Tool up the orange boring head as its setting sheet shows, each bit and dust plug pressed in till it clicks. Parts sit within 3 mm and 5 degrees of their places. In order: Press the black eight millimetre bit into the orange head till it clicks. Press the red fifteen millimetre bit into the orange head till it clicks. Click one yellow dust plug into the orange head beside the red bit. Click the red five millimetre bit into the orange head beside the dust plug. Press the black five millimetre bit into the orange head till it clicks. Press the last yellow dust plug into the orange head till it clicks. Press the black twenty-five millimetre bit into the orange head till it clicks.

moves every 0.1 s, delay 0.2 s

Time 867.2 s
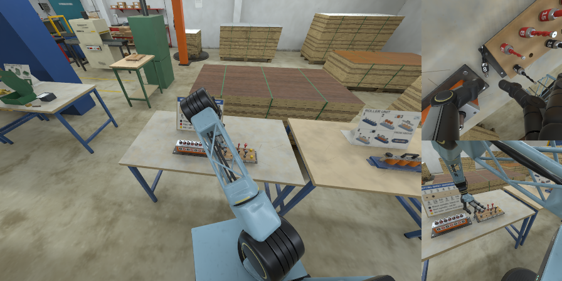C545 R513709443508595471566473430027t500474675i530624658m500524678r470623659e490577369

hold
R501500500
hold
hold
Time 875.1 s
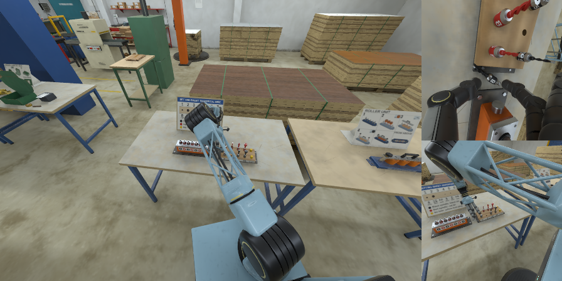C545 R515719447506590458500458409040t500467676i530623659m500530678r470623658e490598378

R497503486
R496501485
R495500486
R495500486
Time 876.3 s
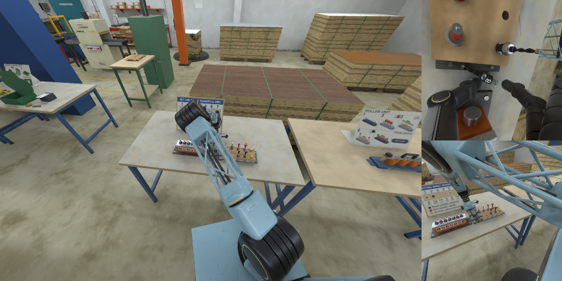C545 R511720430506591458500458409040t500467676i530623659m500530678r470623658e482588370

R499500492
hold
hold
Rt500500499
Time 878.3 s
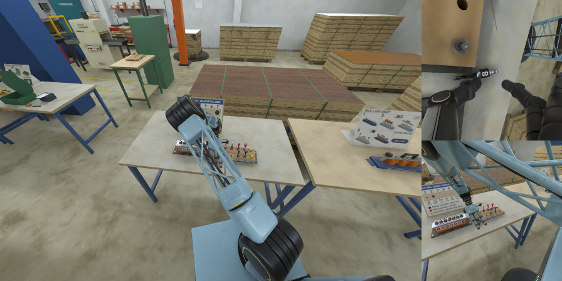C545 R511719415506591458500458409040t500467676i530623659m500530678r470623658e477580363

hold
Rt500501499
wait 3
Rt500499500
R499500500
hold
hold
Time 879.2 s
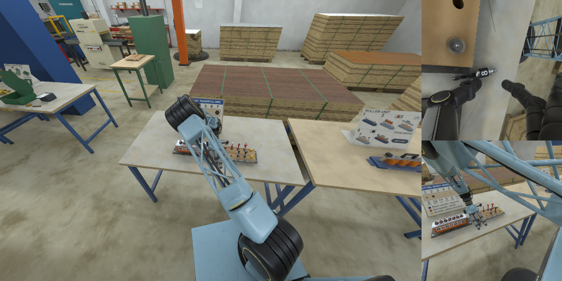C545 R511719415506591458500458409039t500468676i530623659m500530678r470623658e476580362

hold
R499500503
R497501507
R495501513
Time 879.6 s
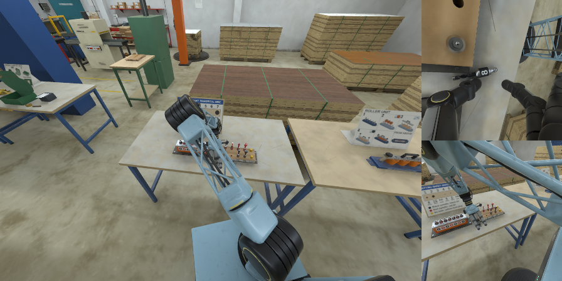C545 R510719415506591458500458409040t500467676i530623659m500530678r470623658e476580362

R496502517
R499501517
R504501514
R506501508
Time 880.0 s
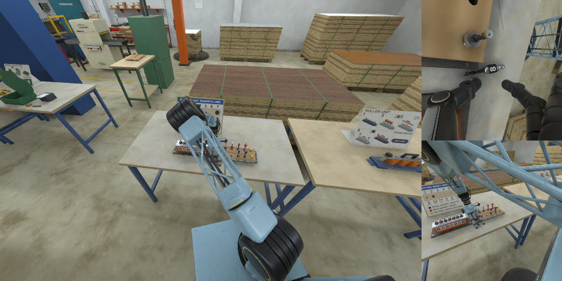C545 R509720421506590458500458409040t500467676i530623659m500530678r470623658e477584365

R506500503
R505500500
R504499499
R501495499
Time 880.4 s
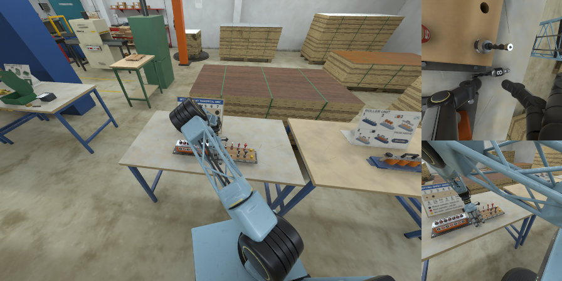C545 R511720423506591458500458409040t500467676i530623659m500530678r470623658e479585367

R497489499
R496477498
R497469496
R499470497
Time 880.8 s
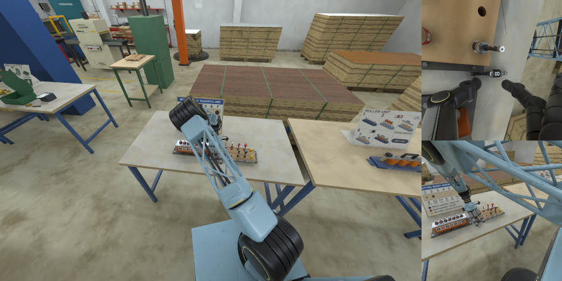C545 R511716422506591458500458409040t500467676i530623659m500530678r470623658e479582365

R500479497
R501489499
R500496499
hold
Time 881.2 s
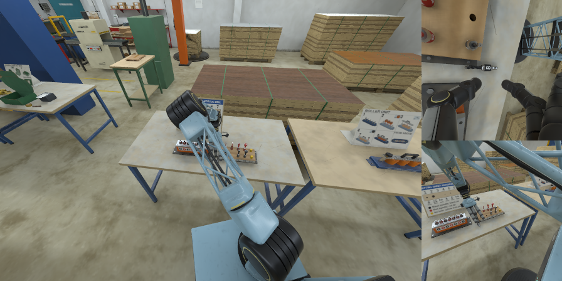C545 R510706421506591458500458409040t500467676i530623659m500530678r470623658e479575361

hold
hold
Rt500497502m500503501
Rt500484505m500517504
Rt500461506m500537504
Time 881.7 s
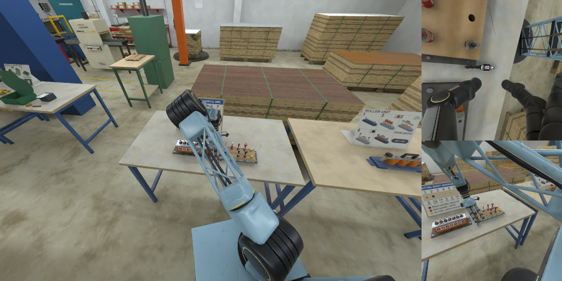C545 R510706421506591458500458409043t500466676i530623659m500532679r470623658e479575361

Rt500447500m500547501
Rt500454496m500545496
Rt500469493
Rt500486495
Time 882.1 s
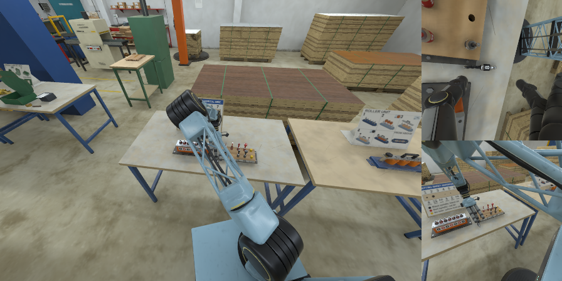C545 R510706421506591458500458409143t500416679i530623659m500583681r470623658e479575361

Rm500504498
Rt500498499
R500498500t500502499i500502498m500497499
R500494500t500506500m500493500
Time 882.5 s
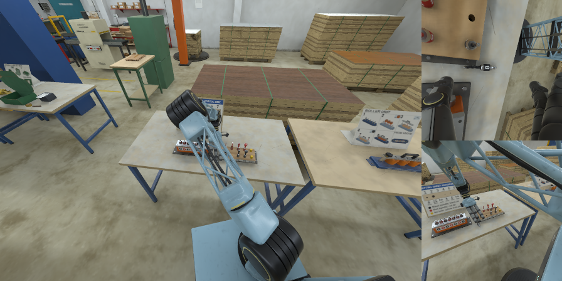C545 R510706421506591458500458409152t500408676i530623659m500590678r470623658e479575361

R500489500500498500500t500509500m500491500
R500486500500495501500t500510500m500490500
R500486500500492503500t500510500m500490500
R500487499501489504500t500508500m500489500
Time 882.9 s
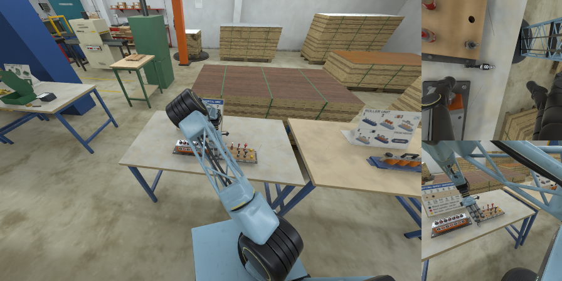C545 R510702421507591458504458409137t500418676i530622660m500579678r470623658e479573360

R501489499501487504500t500507500m500489500
R501490498501486504500t500506500m500489500
R502493496501486504500t500506499m500489499
R503494495501487504500t500507499m500489499
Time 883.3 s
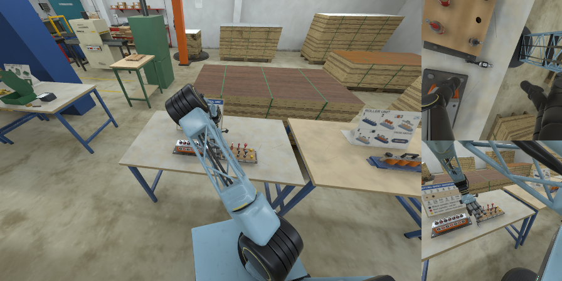C545 R511698421508592461521460411118t500426677i530622660m500567678r470623658e481567357

R504496493501487504500t500508499m500489500
R504497494501486504500t500508500m500489501
R505499493501486504500t500509500m500488499
R504500493501486503500t500509500m500488494
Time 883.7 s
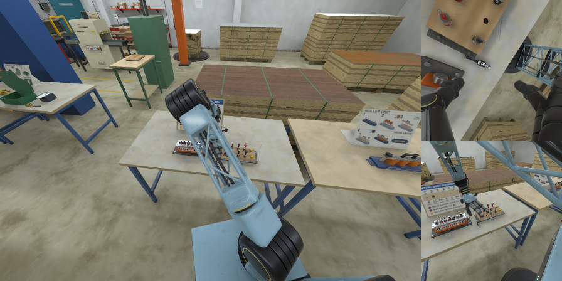C545 R512696418510593464543463417095t500435676i530622660m500553678r470623658e483562354

R504502494501487503500t500510500m500488489
R503503495501487504500t500509500m500489485
R504504495500487504500t500509500m500490487
R503504496501486504500t500509498m500490492
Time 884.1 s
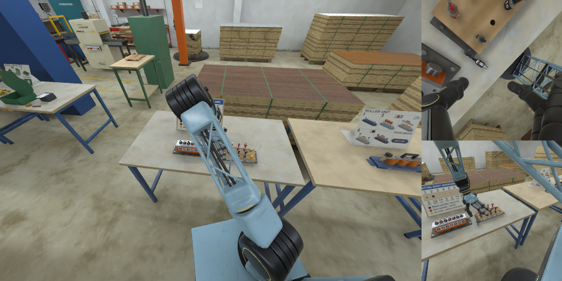C545 R514697416512594468559467427069t500445676i530622660m500536665r470623658e485558353

R501506497501486504500t500510493m500490497
R501507498501487504500t500511488m500494500
R501507499501487504500t500511484m500495500
R500507499501487504500t500511487m500498500
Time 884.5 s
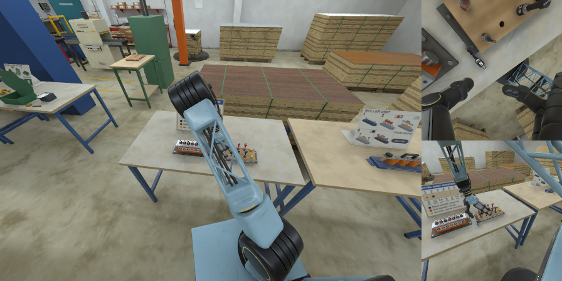C545 R514699415513595470573471438048t500456670i530622660m500527660r470623658e487556352

R500507500501486504500t500510493
R500508500501486504500t500508498
R501509500501487504500t500506500
R500509499501487505500t500494503m500498499r500501499
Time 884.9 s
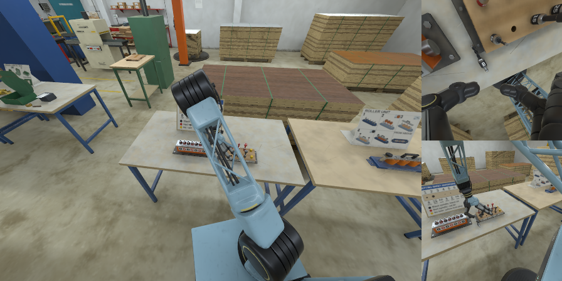C545 R514703415513596474586477455033t500469657i530622660m500525660r470623658e489555353

R500510499501487505500t500503500i500504496m500499500
R500511500502487504500m500500499
R501514500502489503500m500501500r500502498
R500519499501494502500
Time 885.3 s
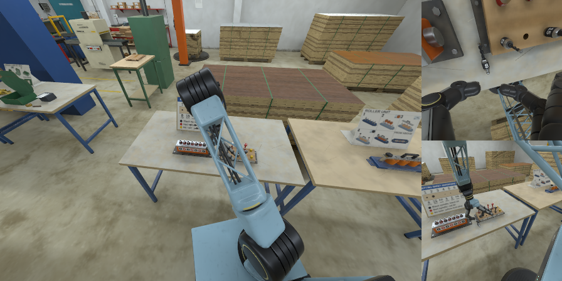C545 R514708415511597478594483472031t500471658i530622659m500524660r470623659e493554354

R500520499500498501500
R500516500r500503497
R500508500
hold
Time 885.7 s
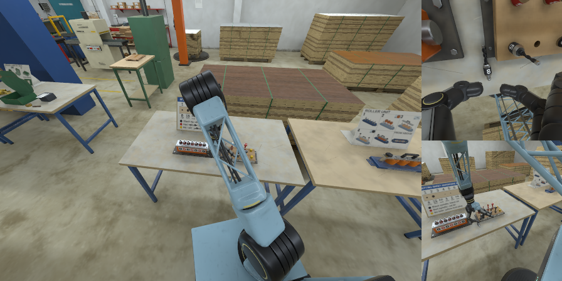C545 R514714415511597479596484475029t500472658i530622659m500525660r470623659e493557357

R500501500
hold
hold
R500504500
R500510501500501500500
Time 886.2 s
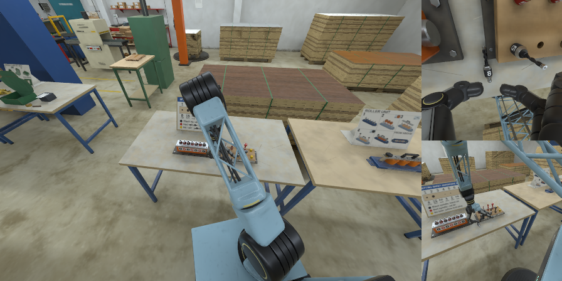C545 R514715415511597479595484475029t500473658i530622659m500525660r470622659e493558358

R500519501
R499524501500501500500
R500522499
R500515500
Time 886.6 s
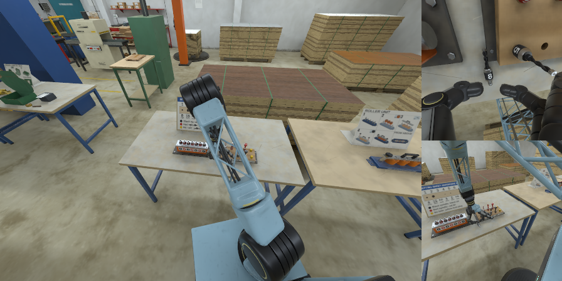C545 R514720415511597479595484474029t500473658i530622659m500525660r470622659e492563361

R500508500
R500503500
hold
hold
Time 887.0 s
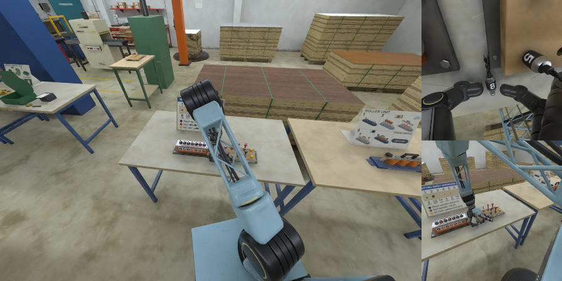C545 R514726415511597479595484474029t500473658i530622659m500525660r470622659e492566363

hold
hold
R500501500
R500502500
R500504500
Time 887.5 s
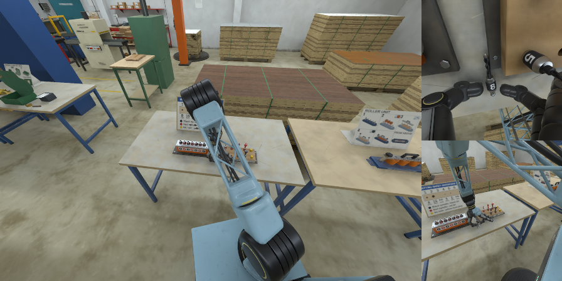C545 R514726415511597479595484474029t500473658i530622659m500525660r470622659e492566363

R500504500
R500504500
R500503500
R500503499
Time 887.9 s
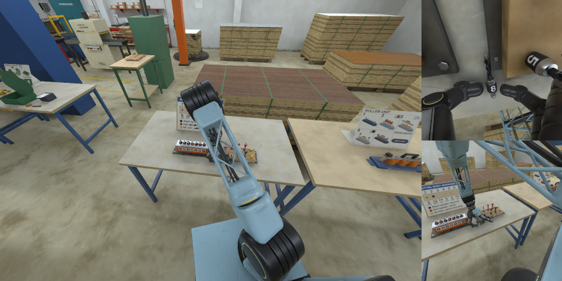C545 R514728415511597479595484474029t500473658i530622659m500525660r470622659e492567364

R501504499
R500500500t500499501
R501499500t500499502
hold
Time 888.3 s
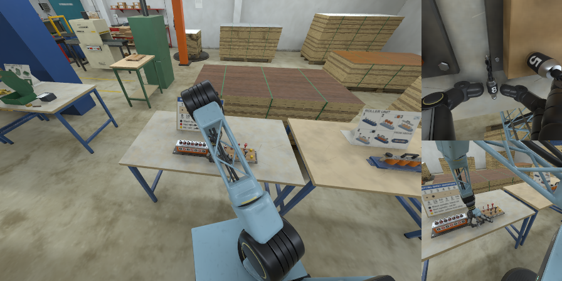C545 R514728415510597479595484474028t500474657i530622659m500525660r470622659e492567364

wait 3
Rt500501501i500503498m500499501r500502498
Rt500505500m500496500
R501501499m500495500
Rm500495500
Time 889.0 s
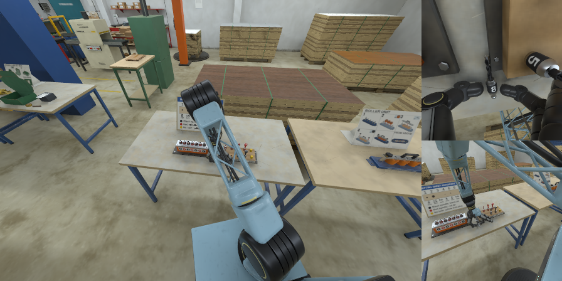C545 R514728415510597479595484474028t500473658i530623658m500525660r470622659e492567364

Rt500503500m500495500
R500500500m500495500
Rt500503500m500495500
Rt500503500m500500499
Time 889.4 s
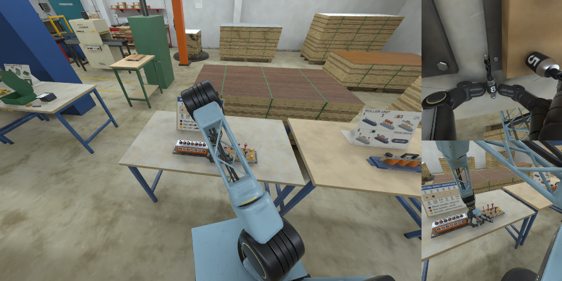C545 R514728415511597479595484474017t500478658i530625657m500518660r470621660e492567364

Rt500501499i500498502m500496498r500502498
Rt500504497i500493506m500491495r500499501
Rt500506496m500486493r500495504
Ri500492506r500492506
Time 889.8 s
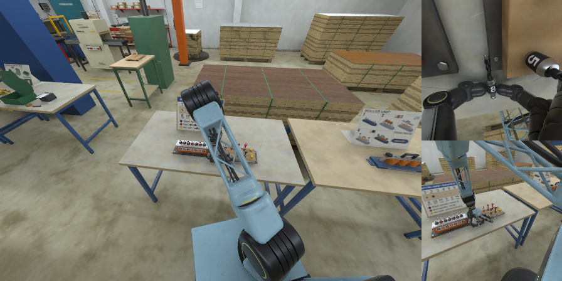C545 R514728415511597479595484474015t500479658i530624658m500518660r470621660e492567364

R500501500t500508497i500492506m500487494r500491506
Ri500492506r500492506
Rt500507497i500492505r500492505
Ri500492505r500492505
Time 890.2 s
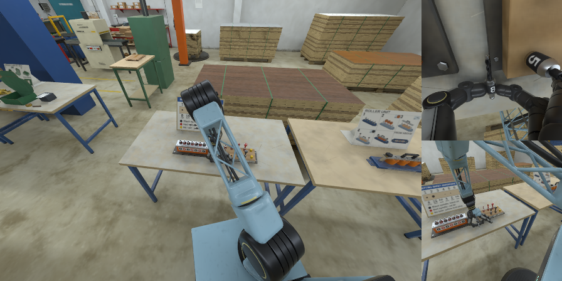C545 R514728415511597479595484474013t500480657i530614665m500516660r470612667e492567364

Ri500492505r500496503
Ri500492505r500495503
Ri500492505r500497502
Ri500493503r500502499
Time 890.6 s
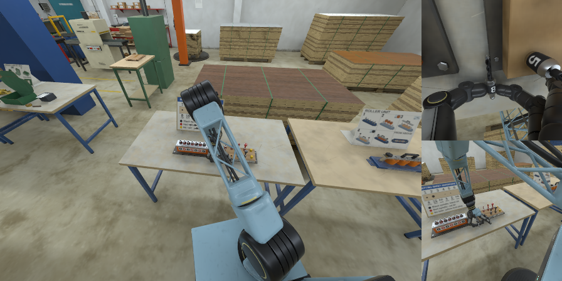C545 R514728415511597479595484474012t500480657i530605671m500516660r470606672e492567364

hold
hold
R500493500t500510495i500498501m500480488r500506496
R500484500t500513494m500477486
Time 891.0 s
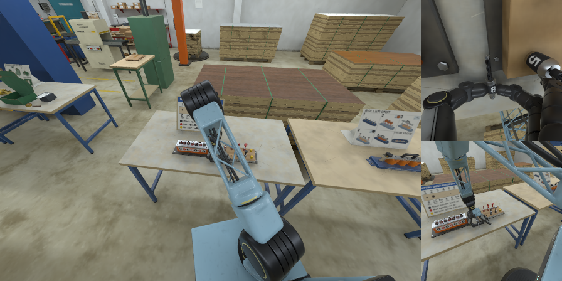C545 R514728415511597479595484474012t500481657i530598675m500516660r470604673e492567364

R501467500i500498501m500476485r500503498
R501455500501500500500t500514494
R500452499508498502500t500514493m500476484r500502498e505459468
R500457498514496505500e512453463
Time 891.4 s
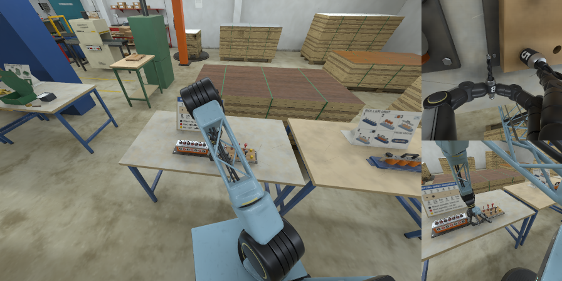C545 R514719415511597479595484474011t500481657i530596676m500515660r470606672e493559358

R500462497519496506500
R499464499521496507500
R496467499522496506500
R493473501521497505500
